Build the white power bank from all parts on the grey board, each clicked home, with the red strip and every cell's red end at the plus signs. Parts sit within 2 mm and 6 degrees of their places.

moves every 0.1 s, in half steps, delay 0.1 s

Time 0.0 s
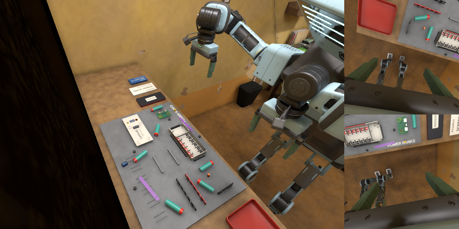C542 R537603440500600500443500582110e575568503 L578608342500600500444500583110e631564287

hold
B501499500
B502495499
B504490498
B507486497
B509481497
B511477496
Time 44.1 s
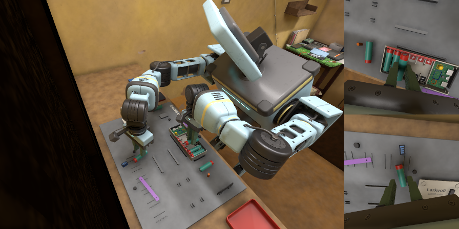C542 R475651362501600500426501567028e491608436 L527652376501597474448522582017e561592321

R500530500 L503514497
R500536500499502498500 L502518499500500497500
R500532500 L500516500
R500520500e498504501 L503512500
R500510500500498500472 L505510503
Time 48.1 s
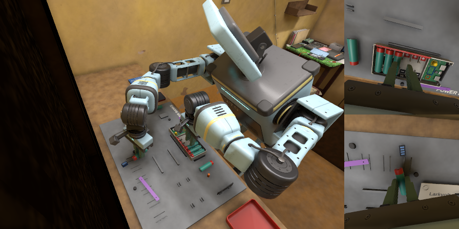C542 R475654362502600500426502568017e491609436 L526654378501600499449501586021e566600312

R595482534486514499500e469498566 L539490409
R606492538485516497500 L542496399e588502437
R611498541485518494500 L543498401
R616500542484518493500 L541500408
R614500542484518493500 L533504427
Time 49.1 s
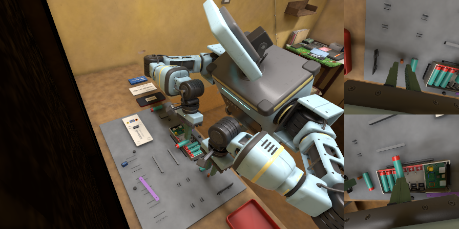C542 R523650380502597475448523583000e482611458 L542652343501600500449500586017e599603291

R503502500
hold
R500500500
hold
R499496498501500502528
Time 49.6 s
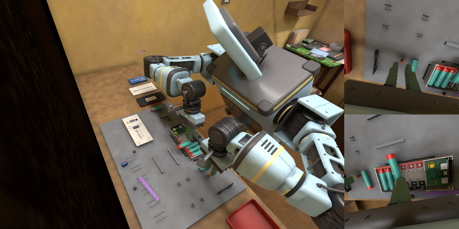C542 R525651381503597475448523583000e482611458 L542652343501600500449501586017e599603291

R496486495503500503500
R490482488506498508500
R482488478513494513500
R479496474516494513500
R481502477516496513500
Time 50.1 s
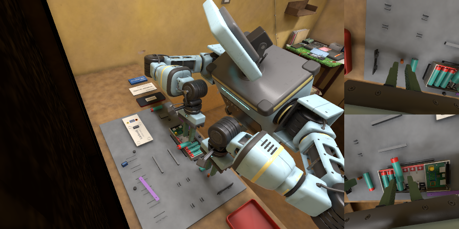C542 R522648378498598480446516582028e484608453 L542652343501600500449501586017e599603291

R485508484510496510500
R492514491
R496518495500500503500
R497518497
R499516498
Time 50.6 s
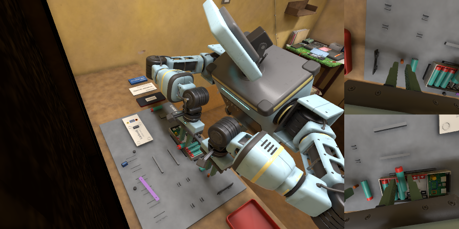C542 R519651374491599487443505582028e486606447 L542652343501600500449501586017e599603291

R499512498
R500508500
R500504500
R500502500
R500502500500500500472
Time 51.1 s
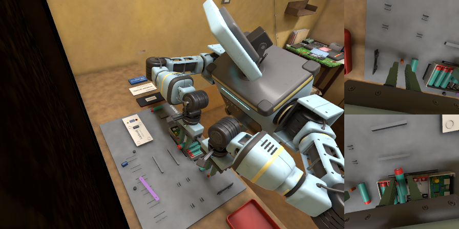C542 R519654374491599487443505582028e486608447 L542652343501600500449501586017e599603291

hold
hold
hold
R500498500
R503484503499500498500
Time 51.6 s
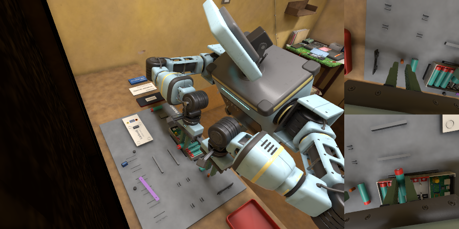C542 R519654374491599487443505582017e486608447 L542652343501600500448501586017e599603291

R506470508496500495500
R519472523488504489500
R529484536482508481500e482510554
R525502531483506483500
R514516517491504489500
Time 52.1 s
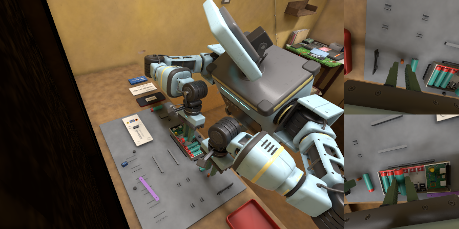C542 R523649379500597478447519583018e483608454 L542652343501600500449500586017e599603291

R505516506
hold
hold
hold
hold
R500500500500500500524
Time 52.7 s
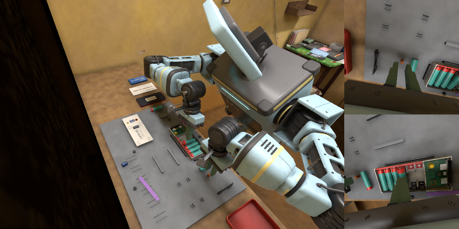C542 R524651381502597476449522583000e482611457 L542652343501600500449501586017e599603291

hold
hold
hold
R500500500498500501500
R493502501488498507500
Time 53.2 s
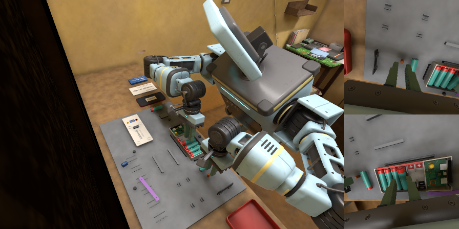C542 R524651381502597476449522583024e482611457 L542652343501600500449501586017e599603291

R488502502476498515500
R490508500480498511500
R496516495
R499518493
R499514493
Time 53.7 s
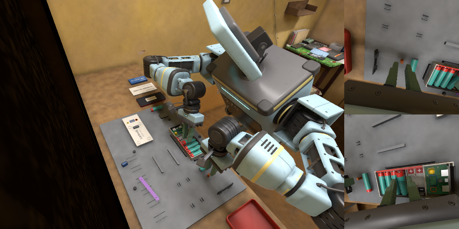C542 R522654380496593464446528579024e481614462 L542652343501600500449501586017e599603291

R499512496
R500510497
R500506497
R500504497
hold
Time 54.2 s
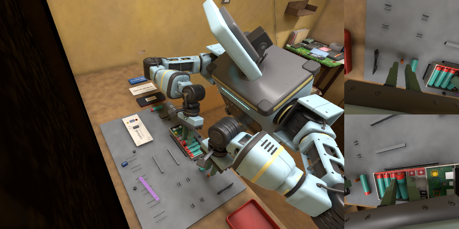C542 R522657379496593464446528579024e481616461 L542652343501600500448501586017e599603291

hold
R498500501498500501476
hold
R500500500
hold
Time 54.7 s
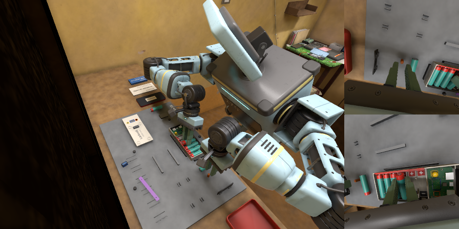C542 R522657379495593463446528579017e481616462 L542652343501600500449501586017e599603291

R500500500502500499500
R500498500503500495500
R500496500507500489500
R501496502509500485500
R501498502509500485500
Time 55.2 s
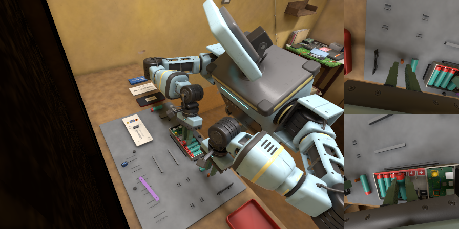C542 R522656379501594467447529580017e481616461 L542652343501600500449501586017e599603291

R500502500509500482500
R500506500510500481500
R500506500509500485500
R500506500507500489500
hold
